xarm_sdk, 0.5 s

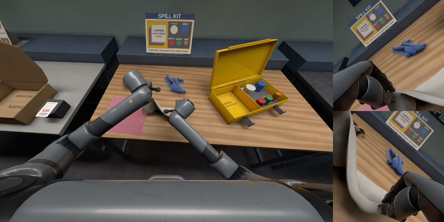R 528 -74 68, 2 0 -100, 100 -6 2, 0, tips 17 35 124, 24 51 125, 6 52 124, -14 43 56. L 564 102 178, 0 0 -100, -100 5 0, 0, tips 17 -37 124, 24 -52 125, 6 -51 125, -14 -43 56. Base. Head 0 55. Camera 122 0 660, 57 0 -82, 0 -100 0
right.set_servo_cartesian([528.0, -73.8, 68.0, 178.7, 0.2, 86.7])
right.set_gripper_position(0)
right.move_thumb(16.7, 34.9, 124.4)
right.move_index(23.8, 50.7, 125.0)
right.move_middle(5.6, 51.7, 124.4)
right.move_ring(-13.5, 42.6, 56.3)
left.set_servo_cartesian([564.2, 102.0, 178.5, 179.7, 0.1, -92.8])
left.set_gripper_position(0)
left.move_thumb(16.6, -37.2, 124.4)
left.move_index(23.9, -52.2, 125.0)
left.move_middle(5.6, -51.4, 125.5)
left.move_ring(-13.6, -43.2, 56.4)
base.move(0.0, 0.0, 0.0)
head.move(0.1, 55.1)

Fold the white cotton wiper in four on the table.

right.set_servo_cartesian([543.0, -98.0, 107.4, 178.6, 0.2, 86.7])
right.move_thumb(18.7, 54.4, 117.6)
right.move_index(22.8, 40.4, 121.1)
right.move_middle(5.6, 44.1, 120.3)
right.move_ring(-13.4, 42.6, 56.2)
left.set_servo_cartesian([575.2, 91.3, 187.5, 179.7, 0.1, -92.8])
left.move_thumb(19.0, -56.6, 117.5)
left.move_index(22.9, -42.7, 121.1)
left.move_middle(5.6, -43.1, 120.0)
left.move_ring(-13.4, -43.3, 56.4)
base.move(0.1, 0.0, 0.0)
